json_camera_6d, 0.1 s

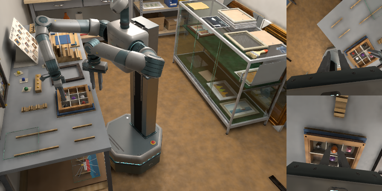R -542 12 1783, 8 75 65, -30 -60 74, 25. L -265 -48 1498, -2 78 63, -98 -15 15, 31. Base. Camera 1190, 2 -78 -63
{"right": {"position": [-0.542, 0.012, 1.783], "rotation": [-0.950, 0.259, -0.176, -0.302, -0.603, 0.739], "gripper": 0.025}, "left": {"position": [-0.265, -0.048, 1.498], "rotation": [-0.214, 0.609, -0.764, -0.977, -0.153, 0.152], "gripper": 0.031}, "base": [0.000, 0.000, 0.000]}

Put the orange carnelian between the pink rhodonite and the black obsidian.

{"right": {"position": [-0.542, 0.018, 1.787], "rotation": [-0.950, 0.258, -0.177, -0.302, -0.603, 0.739], "gripper": 0.000}, "left": {"position": [-0.264, -0.049, 1.498], "rotation": [-0.214, 0.608, -0.764, -0.977, -0.152, 0.152], "gripper": 0.031}, "base": [0.000, 0.000, 0.000]}
